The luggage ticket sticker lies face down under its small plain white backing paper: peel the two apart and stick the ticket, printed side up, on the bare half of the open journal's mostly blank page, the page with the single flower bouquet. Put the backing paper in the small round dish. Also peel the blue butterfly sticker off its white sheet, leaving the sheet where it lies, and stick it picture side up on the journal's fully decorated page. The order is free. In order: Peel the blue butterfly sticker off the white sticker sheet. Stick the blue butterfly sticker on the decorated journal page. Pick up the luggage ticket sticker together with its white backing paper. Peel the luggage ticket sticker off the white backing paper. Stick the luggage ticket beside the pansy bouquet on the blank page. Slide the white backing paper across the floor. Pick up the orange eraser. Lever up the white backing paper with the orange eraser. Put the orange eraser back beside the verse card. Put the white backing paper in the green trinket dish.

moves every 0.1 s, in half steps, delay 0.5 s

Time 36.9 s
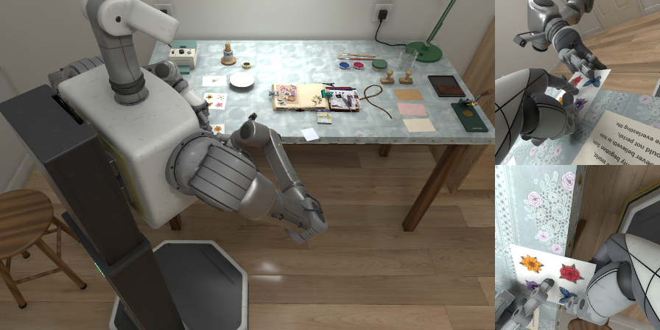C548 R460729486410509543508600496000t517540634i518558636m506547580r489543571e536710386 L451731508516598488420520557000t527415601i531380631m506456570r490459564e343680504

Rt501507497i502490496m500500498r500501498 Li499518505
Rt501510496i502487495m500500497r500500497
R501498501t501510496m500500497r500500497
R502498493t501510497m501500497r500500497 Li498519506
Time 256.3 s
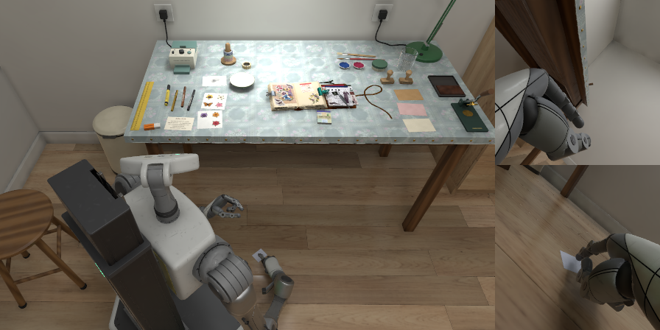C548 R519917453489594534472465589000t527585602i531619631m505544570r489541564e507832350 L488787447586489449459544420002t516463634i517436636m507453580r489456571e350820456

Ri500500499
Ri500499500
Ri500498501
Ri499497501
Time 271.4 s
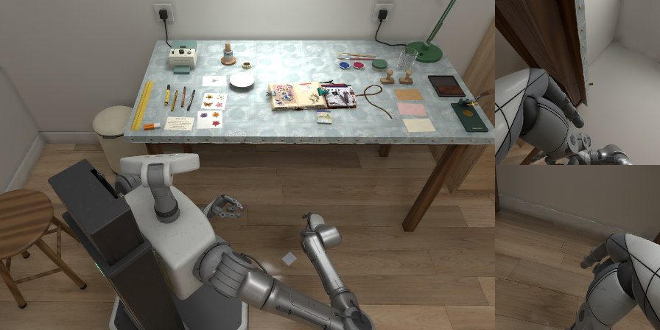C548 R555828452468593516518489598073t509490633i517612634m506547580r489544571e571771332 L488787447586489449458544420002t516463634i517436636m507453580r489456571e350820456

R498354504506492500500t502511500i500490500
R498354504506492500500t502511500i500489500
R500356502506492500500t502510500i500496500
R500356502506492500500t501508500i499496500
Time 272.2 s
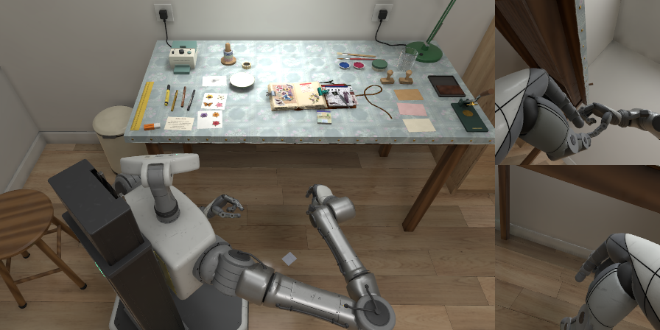C548 R555779454468592520509482598033t513516634i517583636m506547580r489544571e577742331 L488787447586489449459544420002t516463634i517436636m507453580r489456571e350820456

R485364517500490500500r500500501e508450555
R478368523496492500500
R468376530494492500500t500501500
R457390535494490500500
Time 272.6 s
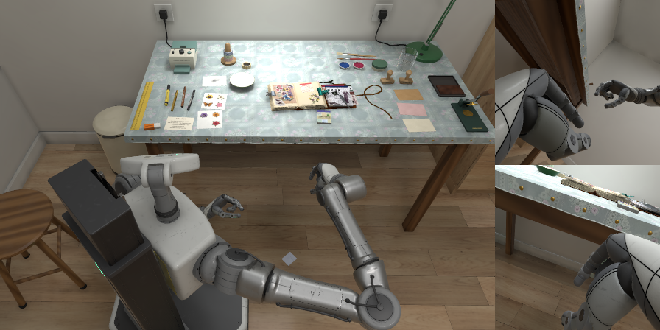C548 R555749455467592522504478598018t514524633i518571634m506547579r489544571e578729333 L488787447586489449459544420002t516463634i517436636m507453580r489456571e350820456

R443408542494490500500
R428426549492492499500
R412448558492492499500
R401466563492494497500e483458597
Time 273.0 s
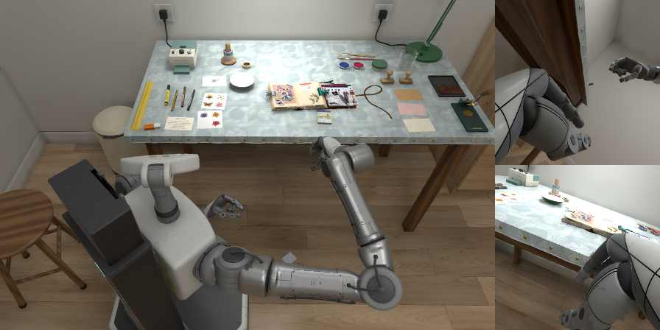C548 R552722459465592518497479598024t514522635i516579636m507547580r489544572e579719343 L488787447586489449459544420002t516463634i517436636m507453580r489456571e350820456

R391478566494494500500e475456596
R385484566494494500500
R385490562494494500500
R386494556496496502500
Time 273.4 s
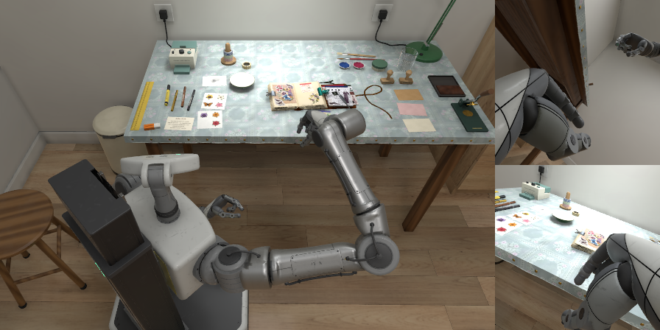C548 R539704467464593511491485598024t514523635i516579636m506547580r489544571e579709362 L488787447586489449459544420002t516463634i517436636m507453580r489456571e350820456

R382498550496496504500
R381502542496496504500
R381504536498498506500e457476567
R382508530497498508500e458480561
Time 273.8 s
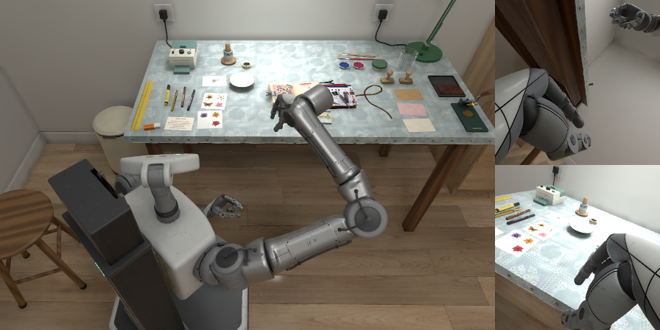C548 R517700481465594503486491599024t514523635i516579636m506547580r489544571e574700383 L488787447586489449459544420002t516463634i517436636m507453580r489456571e350820456

R382510526497498508500e454482561
R382512526497498508500
R380510524497498508500
R382510524497498508500
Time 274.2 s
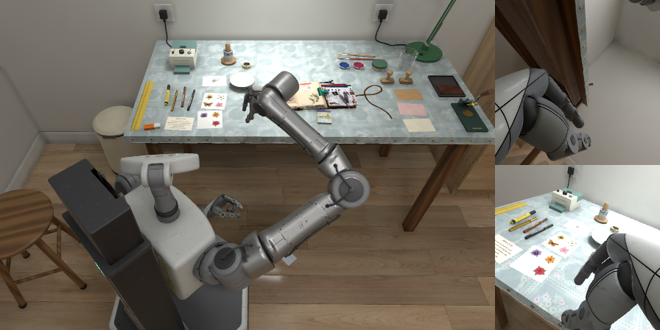C548 R492700491463593498483495598024t514523635i516579636m506547580r489544571e565694401 L488787447586489449459544420002t516463634i517436636m507453580r489456571e350820456

R382510524497498508500
R382510526499500508500
R384512524499500508500e428488553
R388512522499498508500e428492549
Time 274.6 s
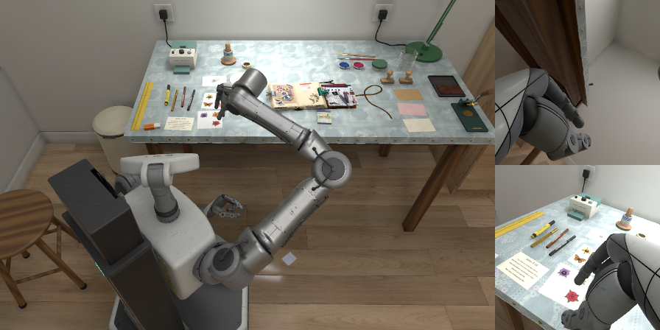C548 R467702496459591495481497598024t514523635i516579636m506547580r489544571e555689415 L488787447586489449459544420002t516463634i517436636m507453580r489456571e350820456

R400516519497498508500e433496543
R413520518e441504538
R425522513500500506500e450506532
R437526508e460508525
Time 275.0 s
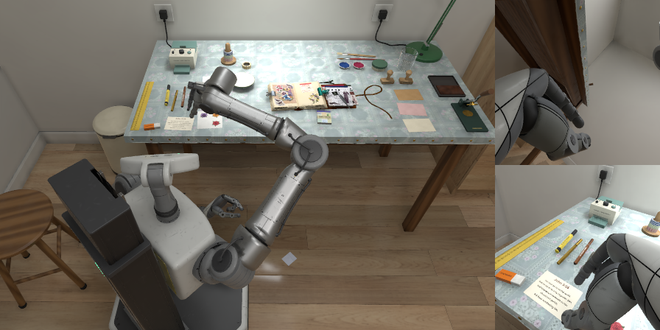C548 R443705502455589492480499598024t514523635i516579636m506547580r489544571e541687428 L488787447586489449459544420002t516463634i517436636m507453580r489456571e350820456

R450526504
R460526501
R470522500
R476518500
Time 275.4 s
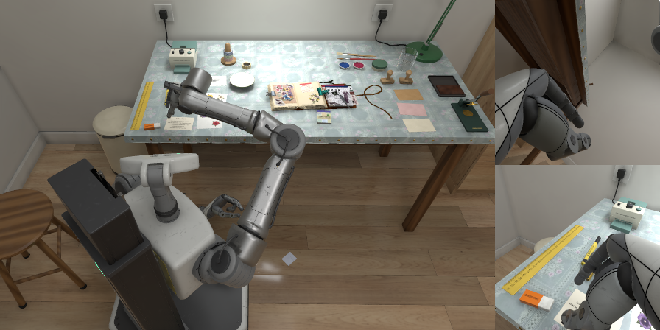C548 R422708506452587489479501598024t514523635i516579636m506547580r489544571e526685437 L488787447586489449459544420002t516463634i517436636m507453580r489456571e350820456

R486508499
R494502498
hold
R500498498
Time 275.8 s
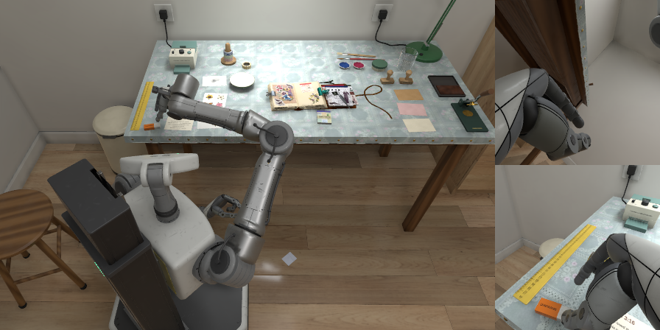C548 R412714507451587489479501598024t514523635i516579636m506547580r489544571e518687441 L488787447586489449459544420002t516463634i517436636m507453580r489456571e350820456

hold
hold
hold
R500498496
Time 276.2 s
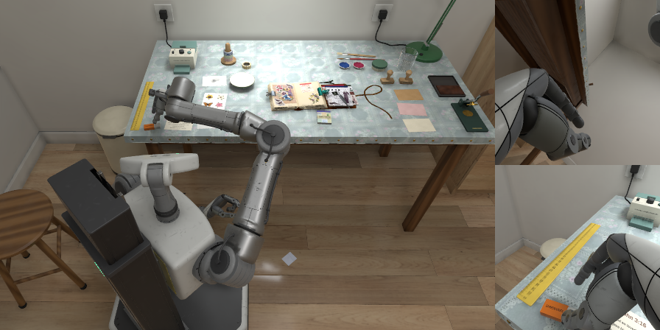C548 R410716507451587489479500598024t514523635i516579636m506547580r489544571e516687443 L488787447586489449459544420002t516463634i517436636m507453580r489456571e350820456

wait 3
R495506492504500500500
R491512485506502500500
R491520483506502500500
R493522485506500500500
R495522492
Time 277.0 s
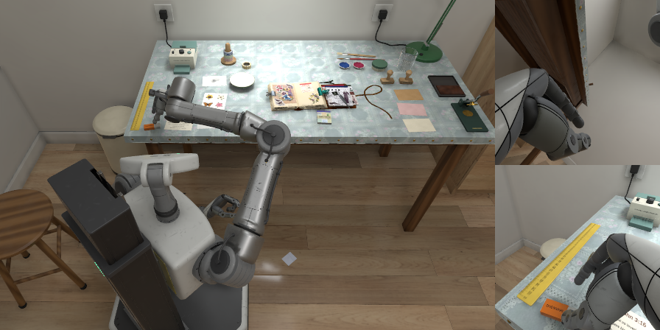C548 R410716507451587489479500598024t514523635i516579636m506547580r489544571e517687443 L488787447586489449459544420002t516463634i517436636m507453580r489456571e350820456

R496520494
R498516498
R500514498
R500510498
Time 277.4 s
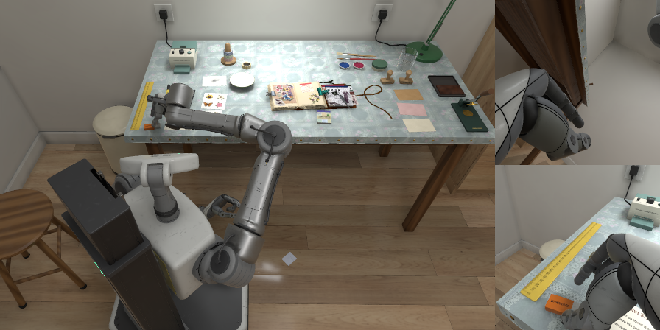C548 R408719505451587493480497598024t514523635i516579636m506547580r489544571e517688442 L488787447586489449459544420002t516463634i517436636m507453580r489456571e350820456

R500506496
hold
R500504498
Rt500498500
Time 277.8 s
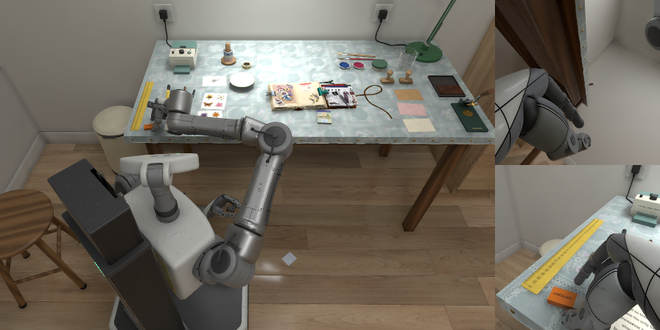C548 R407723504451587494480496598024t514523635i516579636m506547580r489544571e518690443 L488787447586489449459544420002t516463634i517436636m507453580r489456571e350820456

hold
Rt500501500i500498500
R500502500496500500500t501504500i500494500
R500502500492500499500
R498500500t501505500i500494500
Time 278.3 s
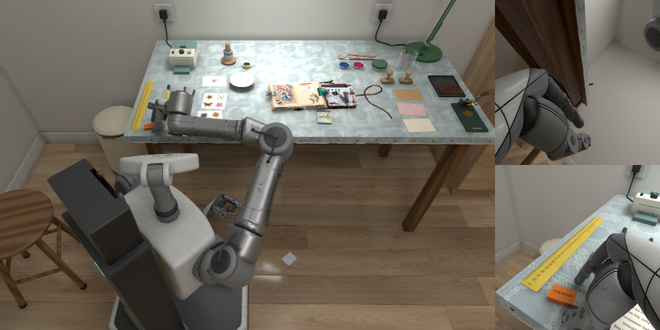C548 R408724504451587493480496598023t514524634i516579636m506547580r489544571e519691443 L488787447586489449459544420002t516463634i517436636m507453580r489456571e350820456

Rt501505500i500494500
Ri500494500
Rt501504500i500494500
Rt501504500i500494500
Rt501504500i501494500
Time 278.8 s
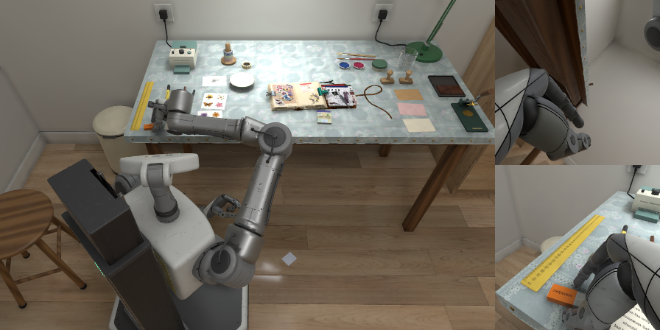C548 R408725504451586490479499598019t514525634i517575636m506547580r489544571e518691444 L488787447586489449459544420002t516463634i517436636m507453580r489456571e350820456

Rt500503499i500495498
Rt501511497i502488496m500500497r500500498
Rt502518494i503482493r500500497
Rt502521493i503481493m500500496r500500497
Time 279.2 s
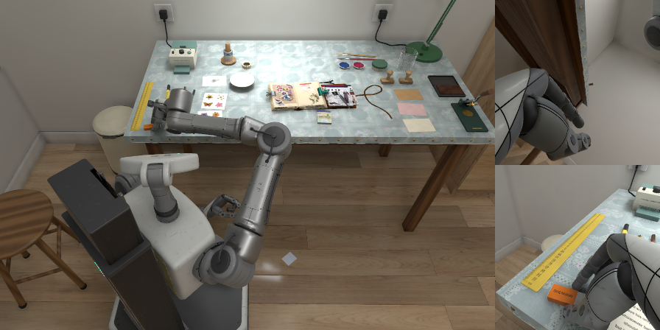C548 R407725504451586490479500598011t515530634i517568636m506547580r489544571e517691444 L488787447586489449459544420002t516463634i517436636m507453580r489456571e350820456

Rt502521494i503481493m500500497r500500497
Rt502520494m500500497r500500497
Rt502520494m500500497r500500497
R500496498t502520494m500500497r500500497
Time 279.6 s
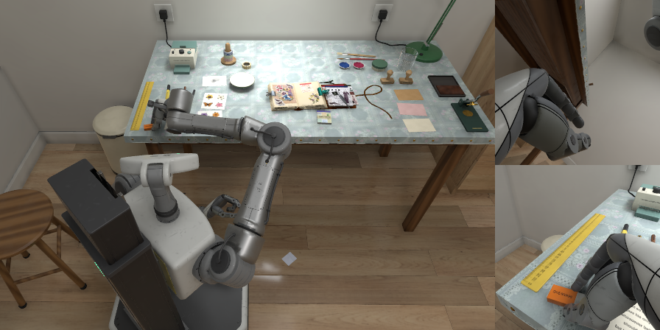C548 R407725504451586490480500598009t515531634i517565635m506547580r489544571e517691444 L488787447586489449459544420002t516463634i517436636m507453580r489456571e350820456

R500492498t502520494m500500497r500501497
R500486498t502520494m500500497r500501497
R500480498t502520494m500500497r500501497
R500476498t502520494m500500497
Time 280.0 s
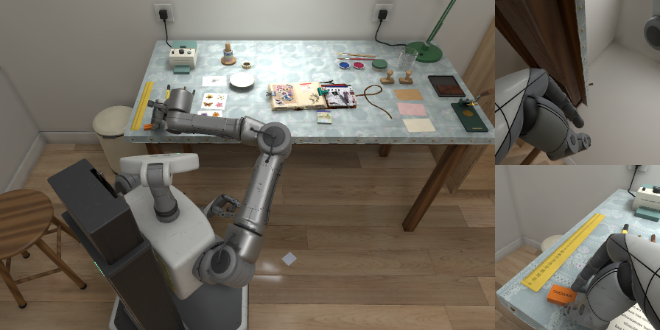C548 R407725504451586490480500598007t516532634i517565636m507547576r489544567e518691444 L488787447586489449459544420002t516463634i517436636m507453580r489456571e350820456

R500472496t502520494m500501497r500501498e492480493
R500474498t502520494
R500478498t502520494m500501498r500502499
R500488498t502520494
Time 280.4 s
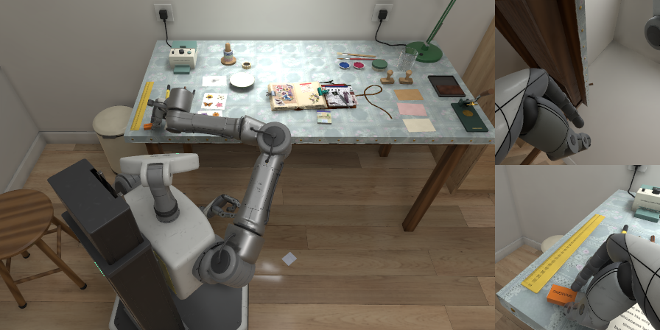C548 R407724505451586490480500598007t516532634i518565636m507547572r489544563e517690444 L488787447586489449459544420002t516463634i517436636m507453580r489456571e350820456

Rt502520494
Rt502520494
Rt502520494
R502498498t502520494
